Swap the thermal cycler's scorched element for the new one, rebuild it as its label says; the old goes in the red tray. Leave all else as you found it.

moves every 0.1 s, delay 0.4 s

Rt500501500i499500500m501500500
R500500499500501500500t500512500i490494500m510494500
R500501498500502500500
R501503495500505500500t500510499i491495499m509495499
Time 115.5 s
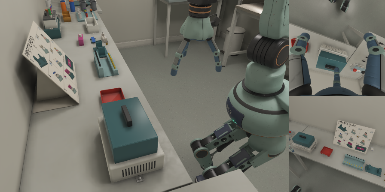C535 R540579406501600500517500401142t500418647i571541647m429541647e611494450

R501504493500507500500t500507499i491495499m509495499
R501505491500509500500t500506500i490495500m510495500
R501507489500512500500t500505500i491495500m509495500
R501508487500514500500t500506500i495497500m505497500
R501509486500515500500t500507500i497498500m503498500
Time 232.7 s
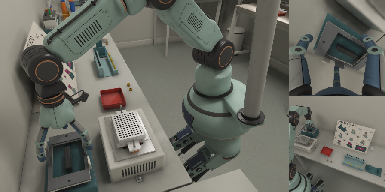C535 R444616360500600499533500406122t500429649i559534650m441534650e510523410

R541494517500462500500
R542495517501462499500
R541496517501463499500
R542496517501462499500
R541497517501462500500
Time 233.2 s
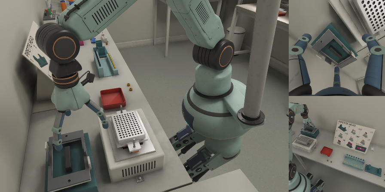C535 R459607366499600499571500430140t500422646i568539646m432539646e523509419

R541499517500462500500
R538504515500466499500
R532509513501471499500
R520515508501481499500
R509518503500492499500
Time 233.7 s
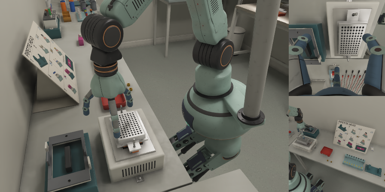C535 R482605375499600500600501494141t500422646i568539646m432539646e538499431

R502513501
R500504500500500500500
R500500500
hold
hold
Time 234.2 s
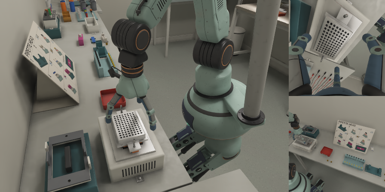C535 R494612380500600499595500531141t500422646i568539646m432539646e541498433

R500508500
R500516500
R500516499
R500512499
R500506500
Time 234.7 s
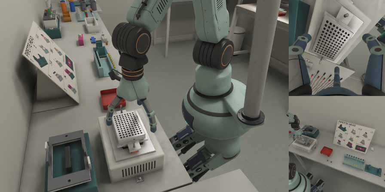C535 R494612380500600499595500531141t500422646i568539646m432539646e541498432

hold
hold
hold
Rt500513501i487492502m514492502
Ri477487504m524486504
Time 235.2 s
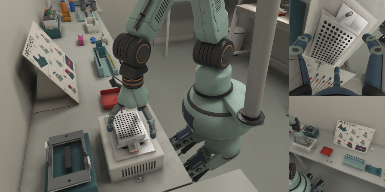C535 R494619380500600500595500531141t500422646i568539646m432539646e538500430

Rt500512500i478487503m523487503
Rt500509499i482490499m518489499
Rt500509499i486491497m513492497
Rt500512499i486490496m513490496
Rt500520499i485487495m513487495
Rt500529498i485484494m513484494
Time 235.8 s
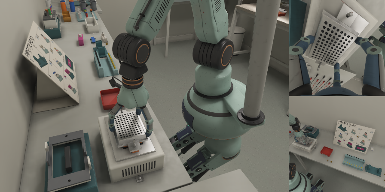C535 R494619380500600500595500531103t500431646i548528650m454528650e538500430

Rt500536498i486481493m513480493
Rt500541500i488478494m512477494
Rt500540501i489474494m511473494
hold
hold
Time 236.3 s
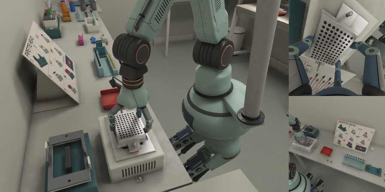C535 R494619380500600500595500531087t500431644i534525646m465525645e538500430

hold
R500492500
R500484500
R500478500
R500474501
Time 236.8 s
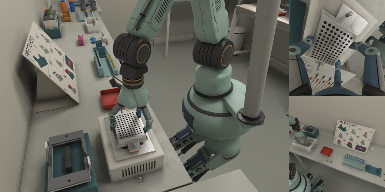C535 R494619380500600500595500531086t500430646i534524646m465524646e538500430

R498474501500502500500
R495475502500506500500
R486481505500518500500
R477487508500530501500
R471493509500538501500
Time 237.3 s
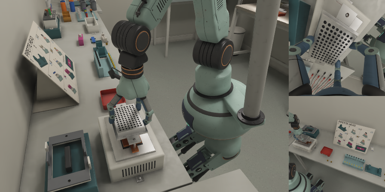C535 R494608380500600500595500530086t500430646i534523646m465523646e543497435

R469497509500541500500
R469499510500541500500
R469499511500541501500
R469499511500541501500
R470499510500541501500
